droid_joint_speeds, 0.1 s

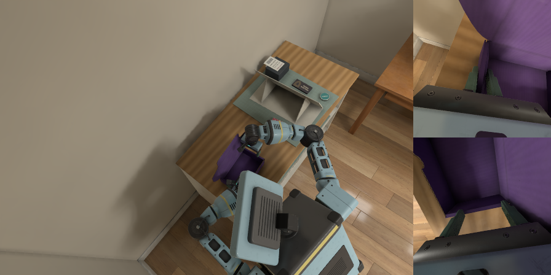R joints 119 43 -74 94 92 -100 -50, 550 -232 83, -1 8 -100, 98 19 0, 83. L joints 125 9 -97 111 53 -97 113, 508 -14 47, 64 9 -77, 18 -98 3, 19. Torso joints 319. Base. Camera 122 207 1562, 41 -20 -89, -68 -72 -16

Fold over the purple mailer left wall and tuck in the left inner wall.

[0.00, 0.00, 0.00, 0.00, 0.00, 0.00, 0.00, 0.24, 0.00, -0.02, -0.02, -0.02, -0.01, -0.03, 0.02, 0.91, 0.000, 0.000, 0.000, 0.00]
